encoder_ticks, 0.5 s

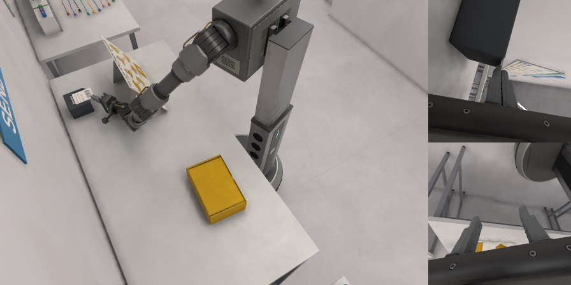R joints 69 64 -91 108 -54 8 30, 430 -316 143, 0 50 -87, -98 -15 -9, 62. L joints 32 43 -92 50 59 -16 -2, 631 527 77, 98 19 -3, 2 7 100, 0. Torso joints 902. Base. Camera -526 941 1289, 35 -42 -84, -76 -64 0
2828,2781,1013,3273,1437,2143,2389,62,2415,2535,1003,2622,2717,1863,2025,0,902,0,0,2048

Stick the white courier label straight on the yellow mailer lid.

2828,2780,1012,3272,1438,2143,2388,62,2451,2632,962,2824,2747,1791,1942,0,903,0,0,2048
